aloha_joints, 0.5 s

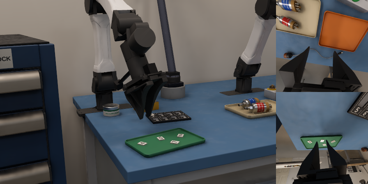R joints 4 -2 122 34 82 -17, 377 -265 59, 41 18 -89, -39 92 0, 26. L joints 0 27 73 83 88 0, 397 294 117, -4 -3 -100, 0 100 -3, 75. Camera 1193 -560 310, -92 32 -21, 33 94 -4
[0.003, 0.468, 1.266, 1.445, 1.540, 0.001, 1.00, 0.073, -0.038, 2.136, 0.598, 1.426, -0.299, 0.35]

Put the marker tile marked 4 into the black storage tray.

[0.003, 0.468, 1.266, 1.445, 1.540, 0.001, 1.00, -0.058, 0.252, 1.880, 0.595, 1.300, -0.603, 0.35]
